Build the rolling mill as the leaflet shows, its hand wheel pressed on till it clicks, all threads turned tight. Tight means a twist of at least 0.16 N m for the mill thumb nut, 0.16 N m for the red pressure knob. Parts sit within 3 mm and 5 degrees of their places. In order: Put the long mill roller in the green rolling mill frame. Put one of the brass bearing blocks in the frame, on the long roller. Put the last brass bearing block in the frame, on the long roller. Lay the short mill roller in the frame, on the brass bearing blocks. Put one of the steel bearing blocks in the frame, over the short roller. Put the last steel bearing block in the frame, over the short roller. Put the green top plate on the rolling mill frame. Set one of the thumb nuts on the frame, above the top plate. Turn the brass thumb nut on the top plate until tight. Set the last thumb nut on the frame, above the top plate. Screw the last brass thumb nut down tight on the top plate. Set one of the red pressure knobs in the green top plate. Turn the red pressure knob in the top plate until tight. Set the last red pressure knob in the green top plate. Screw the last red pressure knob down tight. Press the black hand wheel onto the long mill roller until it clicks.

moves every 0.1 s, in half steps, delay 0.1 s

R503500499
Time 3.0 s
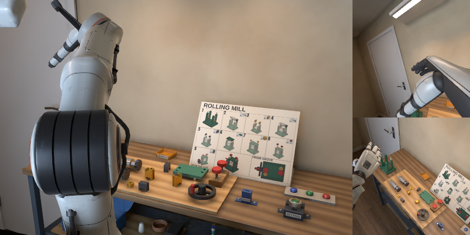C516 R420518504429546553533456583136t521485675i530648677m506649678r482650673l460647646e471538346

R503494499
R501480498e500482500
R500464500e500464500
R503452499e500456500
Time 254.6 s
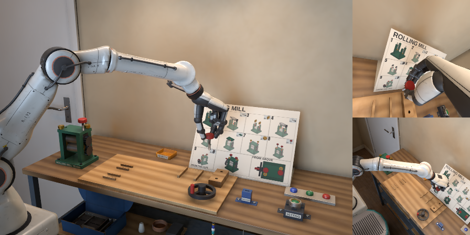C516 R532605562503600501582497557029t522542676i533591678m508593678r486560580l469559572e416529488

R400470541505442494500
R397472539505440494500
R391474537503438493500
R385474536503436495500
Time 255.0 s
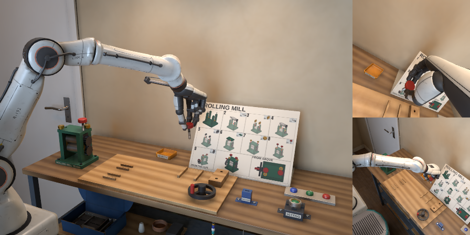C516 R511598573509599505549491587029t522542676i533591678m508593678r485561580l469559572e406522485

R382472534503434495500
R381474536501432494500
R380476533499432497500
R380478533496432498500
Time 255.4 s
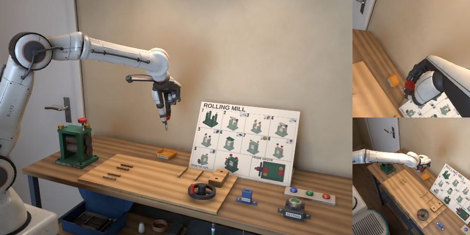C516 R486593581513599511501489599029t522542676i533591678m508593678r485561580l469559572e399519483

R380478533496432498500
R378476532494432499500
R376478531493432501500
R379480531490434502500
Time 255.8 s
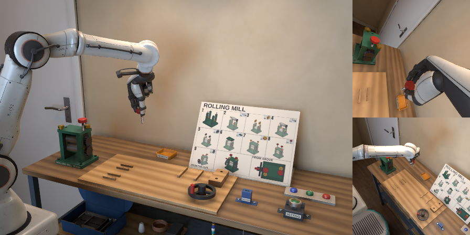C516 R460588589511598514451493587029t522542676i533591678m508593678r485561580l469559572e396518486

R380482529489432504500
R379482526489432504500
R377484525488432503500t500521494m500489496
R378484523488434503500
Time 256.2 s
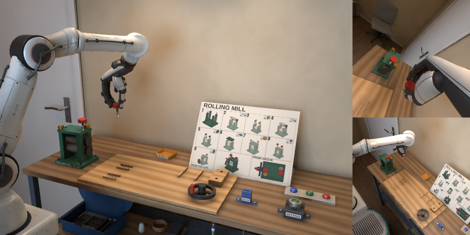C516 R433583596506599511415499552029t522542676i533591678m508593678r485561580l469559572e396522495

R378488519489434504500
R374492513490434502500
R374500504490440502500
R377506498490448502500
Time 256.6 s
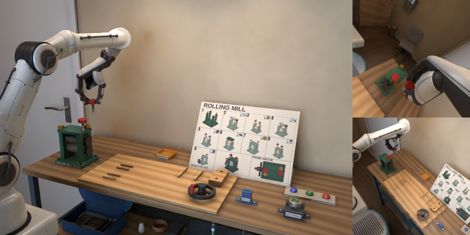C516 R406581600502600507400502505029t521542676i533591678m508593678r485561580l469559572e392527508

R390518494495464502500
R409528492496478503500
R440538491496488503500
R469542494
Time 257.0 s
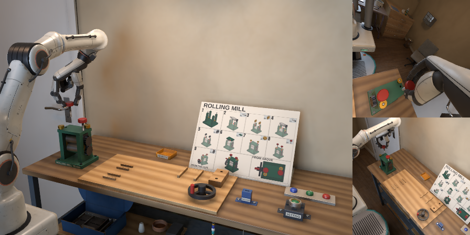C516 R382584599501600503403502475029t521542676i533591678m508593678r485561580l469559572e384527512

R488534497
R497522496
R502512496502500501500
R502506496
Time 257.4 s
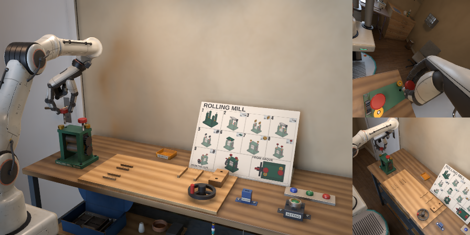C516 R377592599500600502404501473029t521542676i533591678m508593678r485561580l469559572e382527512

R502502496
hold
hold
hold
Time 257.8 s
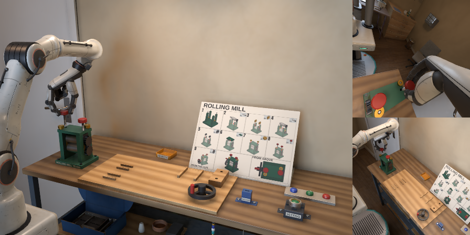C516 R378593599500600503404501473029t521542676i533591678m508593678r485561580l469559572e382527511

hold
hold
R503498495
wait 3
R503500495498500499500
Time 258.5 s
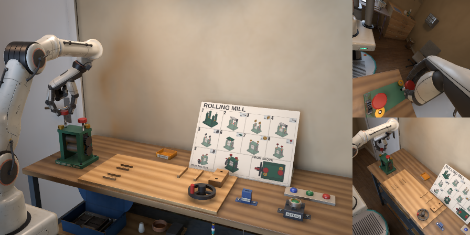C516 R378593599500600503404501473029t521542676i533591678m508593678r485561580l469559572e382527511

R503504493
R503504495
R502504496
R502502496
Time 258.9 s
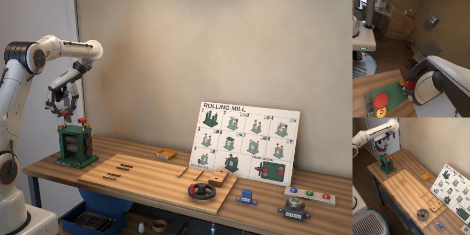C516 R378594598501600502404501473029t521542676i533591678m508593678r485561580l469559572e383527511

hold
R502498496500498500500
hold
R499498497
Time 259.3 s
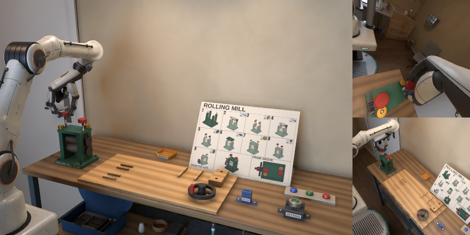C516 R379595598501600502404501472029t521542676i533591678m508593678r485561580l469559572e383527511

hold
hold
R499504497
R499510497
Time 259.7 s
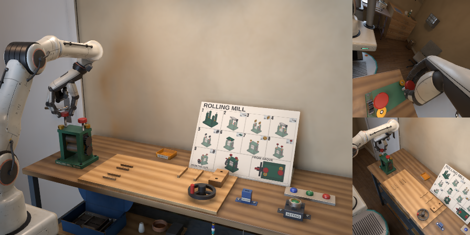C516 R378595598501600502404501472029t521542676i533591678m508593678r485561580l469559572e383527511

R499512497
R499510497
R501506498
hold
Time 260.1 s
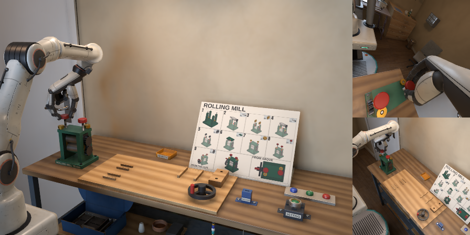C516 R378597598501600502404501472029t521541676i533590678m508592678r485561580l469559572e382527511

R500500496
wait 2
R499500497500518500500
R499498497500540500500
R499498497502558501500
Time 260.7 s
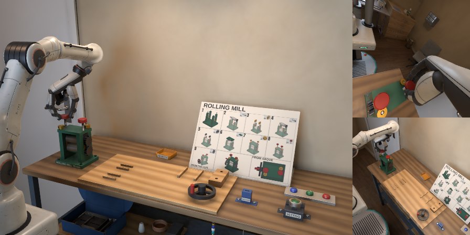C516 R378597598501600502403501478029t521541676i533590678m508592678r485561580l469559572e382526510

R499500497502570501500
R499498497502562501500
R499498497504546502500t502515496i499492498m500491497
R501498498504526502500t501505499i500497499m500497499
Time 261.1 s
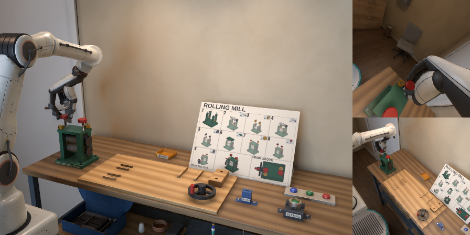C516 R378597598501600500403501522029t521541676i533590678m508593678r485561580l469559572e381519498

Rt500499500i500501500m500501500
Rt500499500i500502500
Rt500499500i500502500m500502500
Rt500498500i500502500m500502500
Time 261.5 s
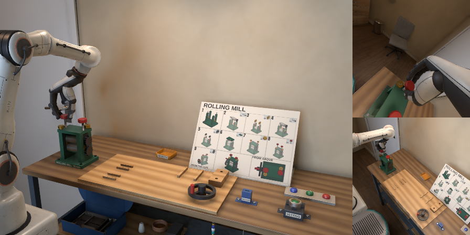C516 R378597598501600501406500533033t521539676i534592678m508594678r485561580l469559572e380518494

Rt500495500i500505500m500505500r500499502l500499502
Rt500495500i500505500
Rm500502500r500497508l501497507
Rt500499500r500498506l501498505
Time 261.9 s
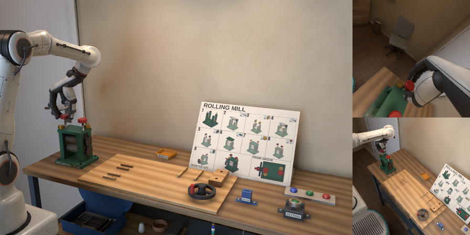C516 R378597598501600502406500533042t521534677i534597678m509599678r485560582l468558574e380518494

R495500496l501498508
R476500484500498500500r500500503
R454498476500496500500r500500503l501499505
R444496487500494500500i500501500r500500503l501500503
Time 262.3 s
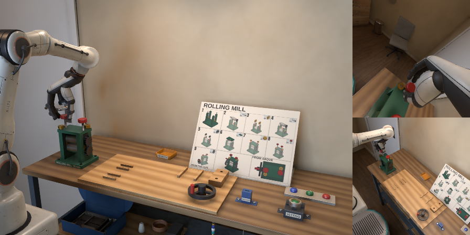C516 R375598597501600501405500532045t521532677i534598678m509598678r486558588l469556582e379517493

R446496505500494500500r500500503
R461498530500494500500t499508499r500500503
R482500547500492500500t496509499
R511500552502492501500t491507499r500499502
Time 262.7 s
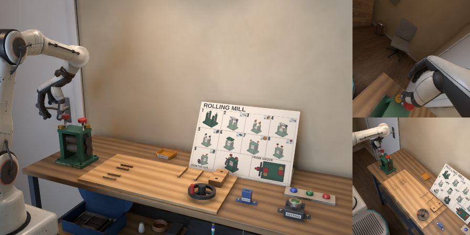C516 R365597599501600500404501529043t531534677i534599678m509598678r486558592l469555585e376517493

R536498546502492501500t487500500
R553500519502492501500t489492501
R557502492502494501500t493489501
R543502465502494501500t498487502
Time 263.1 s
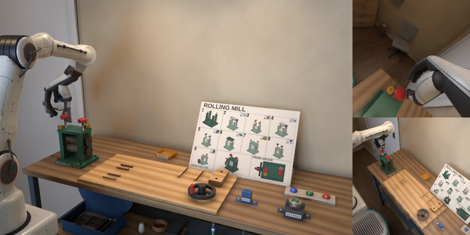C516 R371597606501600501403500524034t516543675i534599678m509598678r486557594l470556585e379522503

R522500449500494500500t502490501
R496498445500494500500t505494501
R472498453498494499500t506498501
R455498474498494499500t506502500
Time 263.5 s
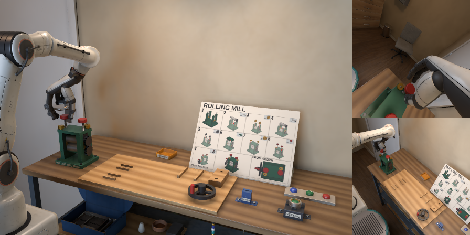C516 R374598597500600502402500519050t516527677i534599678m509598678r486557594l470556585e380519497

R450498498498494499500t505506500
R459500525500494500500t502510499
R474500545500494500500t498512499
R501500554500492500500t492511499
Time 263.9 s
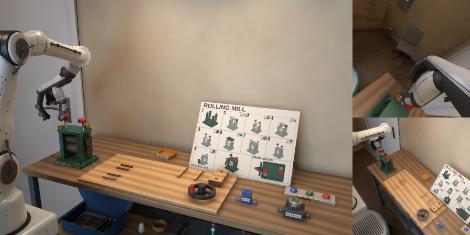C516 R365598597501600501401501516047t532530677i534599678m509598678r486557594l470556585e377518496

R529500551502492501500t488504500
R549500528502492501500t487495501
R558502499502492501500t491489501
R550502471503494499500t496485502
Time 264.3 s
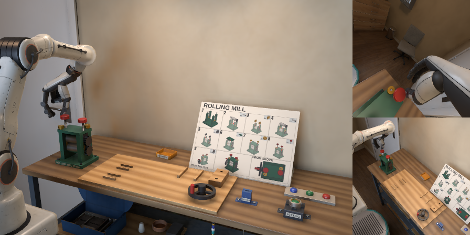C516 R370597605500600501401500511031t518546675i534599678m509598678r486557594l470556585e379523506

R532502451501494498500t501486502
R503498444498494499500t505490502
R478498449498496499500t507496501
R459498469500496500500t506501500
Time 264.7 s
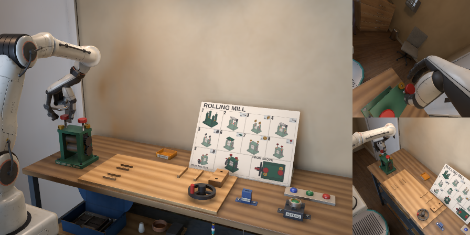C516 R374598596501600502400501506050t516527677i534599678m509598678r486557594l470556585e381520500

R451500492500494500500t505504500
R456500519497492501500t502508499
R469500541t498511499
R495500553500494500500t492511499
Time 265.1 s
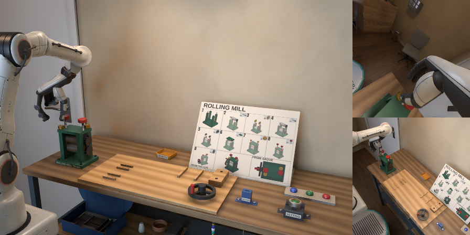C516 R365598595501600501400501503048t532529677i534599678m509598678r486557594l470556585e378519498

R521500554503490499500t488504500
R544500537502490501500t485495501
R557504510502492501500t489488501
R555504478502494501500t495485502
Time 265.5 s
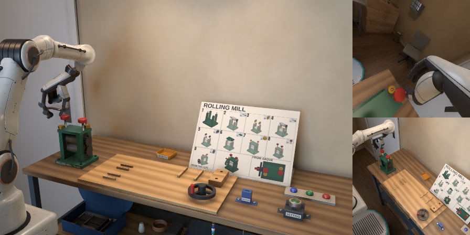C516 R369598604500600501400500498032t518546675i534599678m509598678r486557594l470556585e379525508

R537502456500494500500t500486502
R509498444500494500500t505491502
R484498446500494500500t506497501
R464498465499496497500t507502500
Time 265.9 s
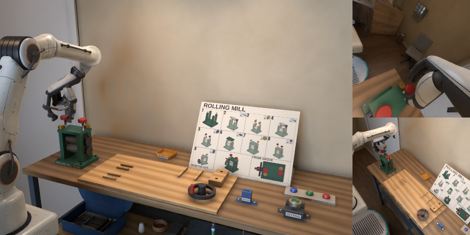C516 R375598595500600502400500493051t515526677i534599678m509598678r486557594l470556585e381522504

R453498486498494499500t505505500
R454498513497494501500t503508499
R462500537500494500500t499511499
R486500553500492500500t493511498
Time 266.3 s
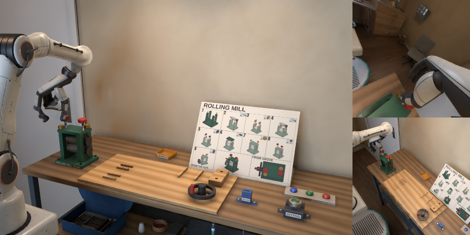C516 R366598594501600501400501490049t532529677i534599678m509598678r486557594l470556585e378520501

R512500554502492501500t488505499
R541502540502492501500t485496501
R555502515502492501500t490489502
R556502485503492499500t494485503
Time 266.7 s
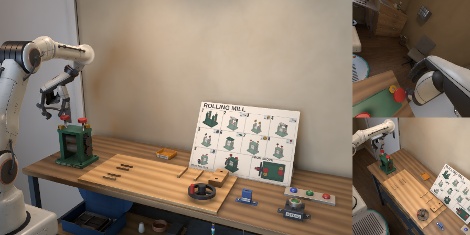C516 R368598603500600501401500485031t518547674i534599678m509598678r486557594l470556585e379526511

R545502462501494498500t500485503
R520500445500496500500t505490502
R495500442498496499500t507496501
R468498456498494499500t507501500
